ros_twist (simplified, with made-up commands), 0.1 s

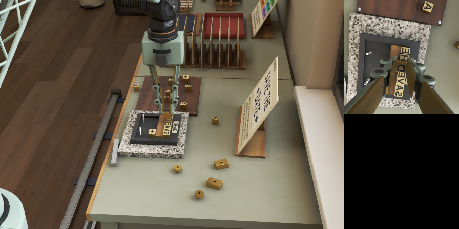R 593 -390 90, 2 -2 -100, 8 -100 2, 20. Base. Camera -830 -664 923, 84 15 -51, 17 -99 -2

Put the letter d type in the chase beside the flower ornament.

twist: {linear: {x: -0.137, y: 0.103, z: -0.001}, angular: {x: 0.00, y: 0.01, z: -0.04}}
gripper: {position: 0.011}
cmd_vel: {linear: {x: 0.000, y: 0.000}, angular: {z: 0.00}}
